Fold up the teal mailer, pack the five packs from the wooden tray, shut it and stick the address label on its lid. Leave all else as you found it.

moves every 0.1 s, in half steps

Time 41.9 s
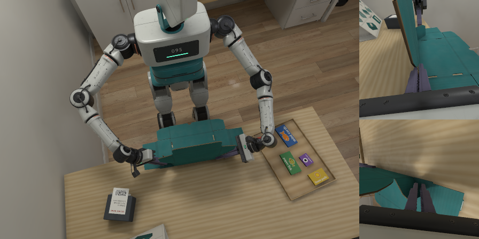C564 R461788328560580504420560494009e376711379 L525784331414550488484496599002e582737413

R564500551503530490500
R573500524502534493500
R575500502502534493500
R571498478501534496500
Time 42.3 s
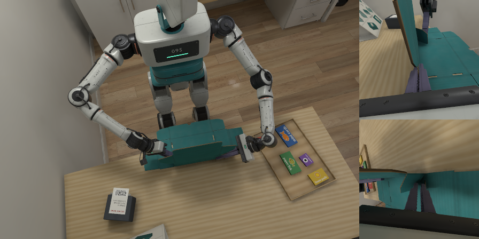C564 R476788332563577488424564514009e375708379 L525784330414550487483496598002e583738413

R563500462501532497500
R540498468499522498500
R514500486
hold
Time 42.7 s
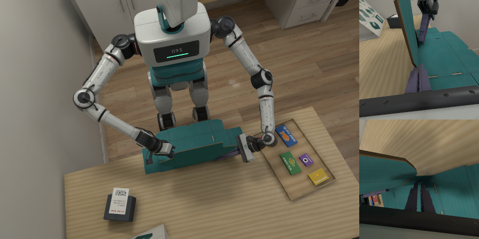C564 R483788327561577480427564524009e383704374 L525784330414550485481496598002e583738414

R502500499500500500500
hold
hold
R473500519500484500500
